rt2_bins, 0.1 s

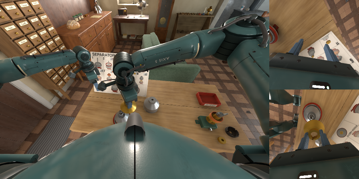R 335 33 205, 0 0 -100, 91 42 0, 36. L 498 247 152, 0 1 -100, 85 53 0, 72. Base. Head 0 50. Camera 106 0 574, 64 0 -77, 0 -100 0

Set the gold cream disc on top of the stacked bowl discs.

0 123 138 127 130 128 128 190 128 128 128 128 128 128 88 128 128 128 128 128
